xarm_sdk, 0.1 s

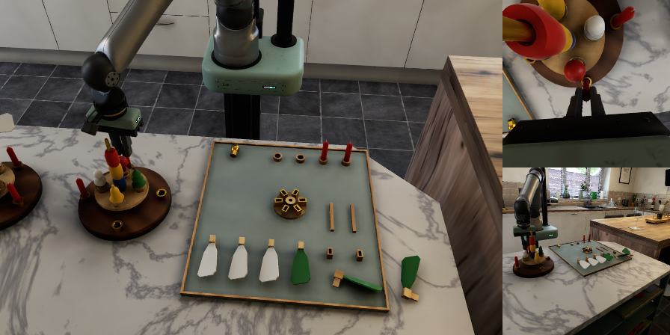R 558 -213 956, -1 0 -100, -12 -99 0, 12. Base. Camera 1302 162 1699, -69 -6 -72, -9 100 0
arm.set_servo_cartesian([558.4, -213.1, 956.2, 179.8, 0.7, -6.6])
arm.set_gripper_position(96)
base.move(0.0, 0.0, 0.0)

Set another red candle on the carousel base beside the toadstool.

arm.set_servo_cartesian([558.5, -213.3, 949.8, 179.8, 0.7, -6.7])
arm.set_gripper_position(3)
base.move(0.0, -0.1, 0.0)
